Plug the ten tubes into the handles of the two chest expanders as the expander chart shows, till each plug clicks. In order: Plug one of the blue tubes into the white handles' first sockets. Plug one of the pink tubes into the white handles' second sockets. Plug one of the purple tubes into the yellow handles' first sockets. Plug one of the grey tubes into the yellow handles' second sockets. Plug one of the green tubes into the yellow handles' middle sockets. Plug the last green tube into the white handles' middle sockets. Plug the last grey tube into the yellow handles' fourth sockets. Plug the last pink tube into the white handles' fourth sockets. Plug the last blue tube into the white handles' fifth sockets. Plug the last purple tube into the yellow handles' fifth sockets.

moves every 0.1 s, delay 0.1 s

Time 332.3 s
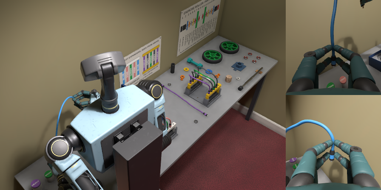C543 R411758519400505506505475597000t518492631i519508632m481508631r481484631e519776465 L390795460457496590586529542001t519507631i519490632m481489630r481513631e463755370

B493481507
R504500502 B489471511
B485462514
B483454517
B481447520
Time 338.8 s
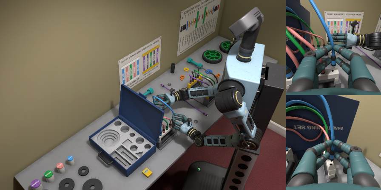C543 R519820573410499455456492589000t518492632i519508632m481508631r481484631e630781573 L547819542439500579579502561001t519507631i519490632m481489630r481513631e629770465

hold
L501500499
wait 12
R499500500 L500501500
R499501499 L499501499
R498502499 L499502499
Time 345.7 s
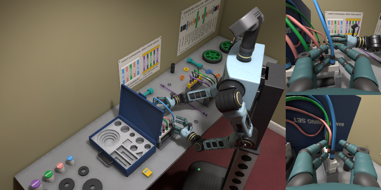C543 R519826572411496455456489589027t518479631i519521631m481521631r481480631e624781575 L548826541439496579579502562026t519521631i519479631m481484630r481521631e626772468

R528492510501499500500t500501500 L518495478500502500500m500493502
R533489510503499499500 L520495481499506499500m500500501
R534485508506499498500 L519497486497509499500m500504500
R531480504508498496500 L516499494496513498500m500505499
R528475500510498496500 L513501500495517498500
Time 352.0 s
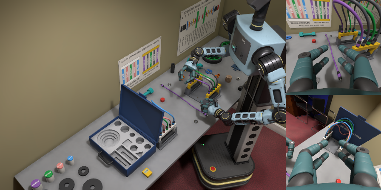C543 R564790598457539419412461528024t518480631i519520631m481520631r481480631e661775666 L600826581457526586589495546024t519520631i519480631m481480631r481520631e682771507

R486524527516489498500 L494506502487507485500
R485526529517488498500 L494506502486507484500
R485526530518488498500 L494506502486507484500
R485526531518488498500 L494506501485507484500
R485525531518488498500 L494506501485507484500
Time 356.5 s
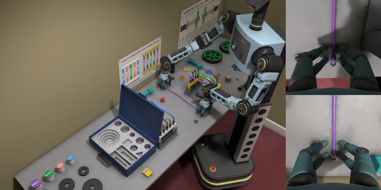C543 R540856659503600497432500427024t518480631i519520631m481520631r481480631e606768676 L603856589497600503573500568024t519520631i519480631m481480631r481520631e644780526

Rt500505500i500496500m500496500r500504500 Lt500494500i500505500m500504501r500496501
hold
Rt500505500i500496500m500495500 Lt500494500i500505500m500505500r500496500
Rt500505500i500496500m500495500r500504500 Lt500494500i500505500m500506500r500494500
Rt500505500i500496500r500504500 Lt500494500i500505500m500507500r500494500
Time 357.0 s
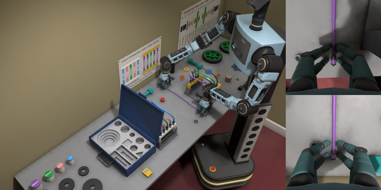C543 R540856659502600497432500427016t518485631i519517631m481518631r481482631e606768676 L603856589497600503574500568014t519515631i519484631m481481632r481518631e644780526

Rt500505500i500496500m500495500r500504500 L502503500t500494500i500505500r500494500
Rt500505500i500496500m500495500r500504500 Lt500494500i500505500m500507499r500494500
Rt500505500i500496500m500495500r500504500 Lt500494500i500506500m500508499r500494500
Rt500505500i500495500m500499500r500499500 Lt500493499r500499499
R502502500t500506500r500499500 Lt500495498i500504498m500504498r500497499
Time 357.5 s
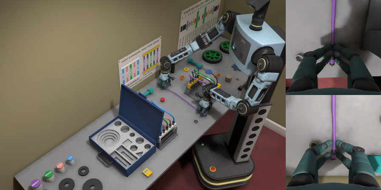C543 R540856658502600497432499426005t518491632i519513631m481514631r481486631e606768676 L603856589497600502574501568004t519508633i519488632m481483632r481511632e644780526

Rt500507499i500494499m500500499 Lt500485493i500520491m500520492r500482492
Rt500507497i500491497m500492498r500507498 Lt500476486i500533480m500533482r500468482
Rt500517490i500475487m500476489r500523489 Lt500470480i500542470m500541473r500461472
Rt500526483i500462475m500465478r500535479 Li500541470
Rt500529481i500459471m500462474r500537475
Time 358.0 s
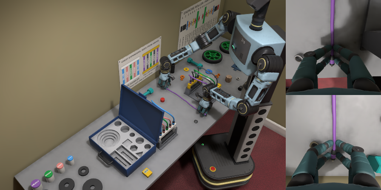C543 R540856658503600497432499426003t518493632i519512632m481513631r481487630e606768676 L603856589497600503574500568001t519507633i519489632m481485631r481509631e644780526

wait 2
R501496500 L502498499
R501490500 L502491499e498499494
R501478500 L502479499
R501468500499501500500 L502469498502499501500
R502463498497501500500 L502465496504500502500
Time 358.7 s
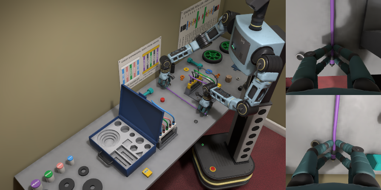C543 R540853659503600497432500427002t518493632i519512632m481512631r481488630e607768678 L603853589497600503574500568001t519507633i519489632m481485631r481509631e644779524

R502462496496502500500 L501467494507500504500
R503467492493503499500 L499474492511500506500
R504473489491504499500 L497480490515499508500
R505477486489505499500 L497485489518500510500
R506479485488505499500 L497487489520500511500
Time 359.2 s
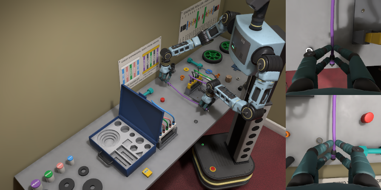C543 R541839656503599489429494429002t518493632i519511632m481512631r481488630e610766685 L603841587490598516573497568001t519507632i519489632m481485631r481509631e649778514

R507480485488505499500 L498489489520500511500e519483461
R507481485487505499500 L497489489521500511500
R506481485487505499500 L497489489521500511500
R506482485488505499500 L496489489521500512500
R506481485488505499500 L496490489520499512500
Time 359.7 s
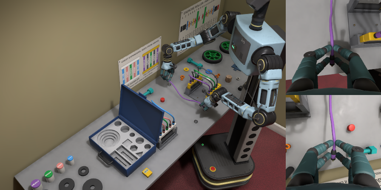C543 R543830649503596471424483437002t518494632i519511632m481512631r481488630e614766687 L601835583474586544574489566001t519506632i519489632m481485631r481509631e657771498

R506481485488505499500 L497490490520499512500
R507481485487505499500 L497490490521500511500
R507482485487505499500e511506497 L496490490521500511500
R506481485488505499500 L496491490520499511500
R506481485488506499500 L496490490520498512500
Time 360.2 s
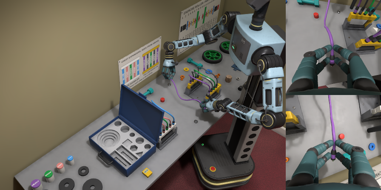C543 R546821642501589453419473448002t518494632i519511632m481512631r481488630e619767688 L599830580461563567577482562000t519506632i519489632m481485631r481509631e661763487

R506478484486506498500 L497487491518497512500t500472481
R506475483485506498500 L498484493516495513500
R505471483483506497500 L500479496514492513500
R505468482481506497500 L501475499512489513500
R505465481479507496500 L502472500510486513500
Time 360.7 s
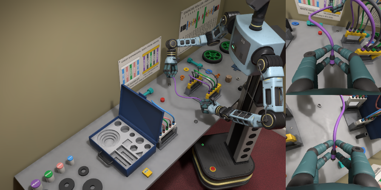C543 R548812636499579438414467460001t518494632i519511632m481512631r481488630e623769687 L597824577449538577577481561000t519506632i519489632m481485631r481509631e661759483

R504464480479507496500 L502470501508484514500
R504463480478507495500 L502470501508484514500
R504464480479507495500 L502470501508484513500
R504466481480506496500 L502472501508485512500
R504470483482506497500 L502475501507486511500
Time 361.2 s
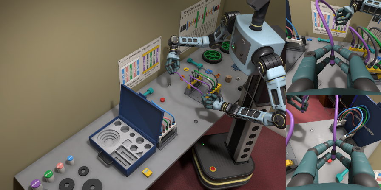C543 R549795626495554416408464482001t518494632i519511632m481512631r481488630e627772683 L597810577427513567565486574000t519506632i519489632m481485631r481509631e676761489

R503476487486504497500 L501481500505489509500
R502483491490503498500 L501487500503492506500
hold
L501497500501498502500
R501499499
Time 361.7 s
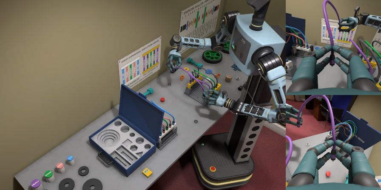C543 R550785620492538408406466495001t518494632i519511632m481512631r481488630e630775679 L597802576417500556555488583000t519505631i519489632m481485631r481509631e684763495

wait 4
L501500501
hold
hold
hold
L500499500 B498498500
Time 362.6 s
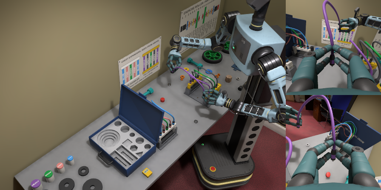C543 R550785620491537407406466495001t518494632i519511632m481512631r481488630e630775679 L597802577416499555554488583000t519505631i519489632m481485631r481509631e684763495

B490493499
L501499501 B479486498
B469479498
B461473498
B454469497
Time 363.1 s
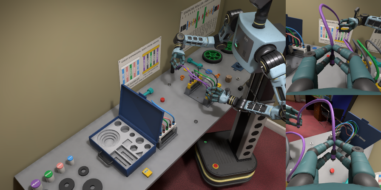C543 R559785629491537407406466496001t518494632i519511632m481512631r481488630e638775686 L605802585417499555555488583000t519505631i519489632m481485631r481509631e690763502

B450466496
B449465496
B450465496
B452467497
B457471497
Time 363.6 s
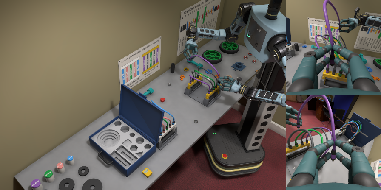C543 R584785654490537407406466497001t518494632i519511632m481512631r481488630e662775709 L629801610417499556556488582000t519505631i519489632m481485631r481509631e712763524

B465476498
B474482498
B485490499
L497501497 B495497499
hold
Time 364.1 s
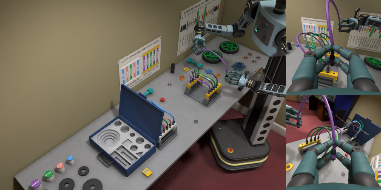C543 R598784668489536407406465498001t518494632i519511632m481512631r481488630e678775723 L643801623418499557557489582000t519505631i519489632m481485631r481509631e726763538

hold
hold
L503499502500500500500
hold
hold
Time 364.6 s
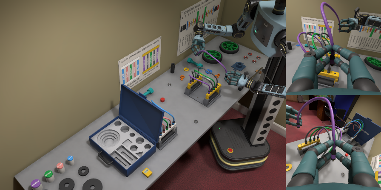C543 R596785667489537408406466498001t518494632i519511632m481512631r481488630e678775723 L642801622418499557557488582000t519505631i519489632m481485631r481509631e726763538

hold
hold
hold
hold
hold
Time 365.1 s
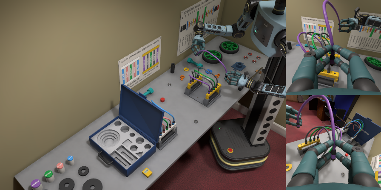C543 R596785667489537408406466498001t518494632i519511632m481512631r481488630e678775723 L642802622418499557557488582000t519505631i519489632m481485631r481509631e726763538

hold
R502504499498501499500 L500501502500498500500
R504509499496502498500 L499504504499496500500
R507518499493503496500 L498507508498491501500
R510526498489504494500 L497511512497488501500
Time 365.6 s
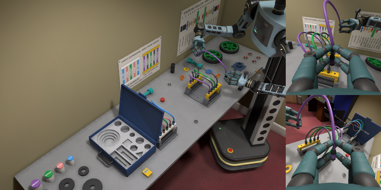C543 R597787666488534407405467500001t518494632i519511632m481512631r481488630e679775723 L641802623416499554554489583000t519505631i519489632m481485631r481509631e727764540

R513535497486506492500 L496514517496484501500
R515540496484507491500 L495516519496481501500
R516543496483508490500 L494517520496480501500
R515544496483508490500 L493518520496480501500
R514543496485507491500 L494520518496482500500
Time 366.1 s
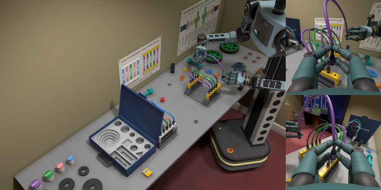C543 R602801665483516403403480513001t518494632i519511632m481512630r481488630e686778715 L639808629406499534534494594000t519505631i519489632m481485631r481509631e734771561

R511540496487505493500 L495521515496485500500
R508534497491504495500 L497521511497490500500
R505528498495502496500 L498519507498494500500
R502520498 L499515503
R501513499 L500511500500499499500
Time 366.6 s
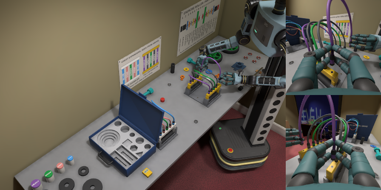C543 R606818664476500403403494524001t518494632i519511632m481512630r481488630e685780708 L636818635401499513513499599000t519505631i519489632m481485631r481509631e731774579

R501506499
hold
hold
L501500500
hold
hold
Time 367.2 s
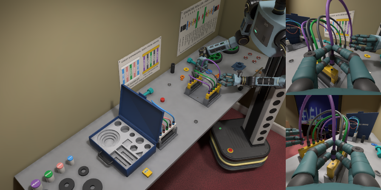C543 R606820664477500403403495523001t518494632i519511632m481512630r481488630e683780708 L636820635401500513513499599000t519505631i519489632m481485631r481509631e730775581

L500500499
hold
L500500498
L500500498
hold
L500500499
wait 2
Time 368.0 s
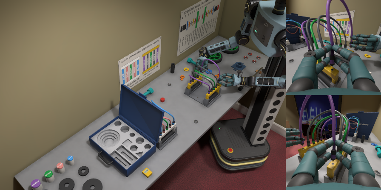C543 R606820664477500403403495523001t518494632i519511632m481512631r481488630e683780708 L636820635401500513513499599000t519505631i519489632m481485631r481509631e730775580

R500501499
L501501500
R500502498 L501502499
L501502499
R500501498 L500502499
hold
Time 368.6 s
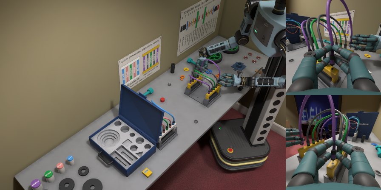C543 R606821664477500403403495523001t518494632i519511632m481512630r481488630e683780708 L636821635401500513513499599000t519505631i519489632m481485631r481509631e729775580

hold
hold
R501501501498500502500 L502501500501500503500
R502503501496500503500 L503503500501500505500
R502504501496500503500 L503504500501500505500
R501505500497500502500 L502505500
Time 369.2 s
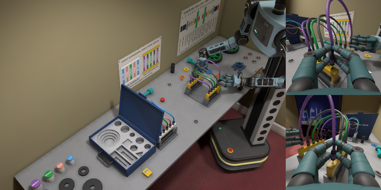C543 R606822664477499403403494523001t518494632i519511631m481512630r481488630e682780707 L636822635401498513513499599000t519505631i519489632m481485631r481509631e728776581

R500506500 L501506499
R500506499 L501506499
R501506499501500500500 L501507499
R501506500 L501507500500500499500
R501505500
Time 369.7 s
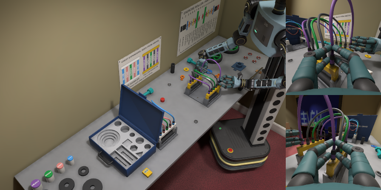C543 R606824664477495403403493524001t518494632i519511631m481512630r481488630e678780707 L637824635401495512513499599000t519505631i519489632m481485631r481509631e725777582

hold
L500503499
R500502500501500499500
hold
hold
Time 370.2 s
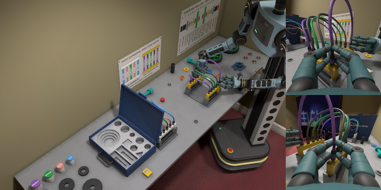C543 R606825664477495403403492524001t518494632i519511631m481512631r481488630e678780707 L637825635401495512512499599000t519505631i519489632m481485631r481509631e725777582

R500505500 L500505500
R500507500502500499500 L501507500499500498500
R500509500 L501509499
R500509500 L500510499
R500508500 L500508499500500498500
